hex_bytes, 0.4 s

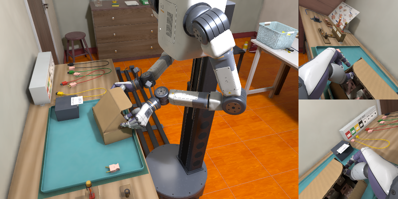R -197 684 943, -58 43 -69, -76 1 64, 0, tips 17 39 125, 18 54 125, 6 45 62, -10 43 56, -22 42 51. L -112 684 762, -90 44 0, 0 0 100, 8, tips 15 -31 124, 15 -65 125, 6 -44 69, -10 -40 61, -22 -40 55. Base. Camera 792, 1 59 81, 100 -1 0

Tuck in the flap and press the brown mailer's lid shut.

800800800800800800FFF8008008008008008008008008008008008008008008007E481B7C2800800800EFB80080080080A81C7F98017EC82D80180181D7FB80C833800800800
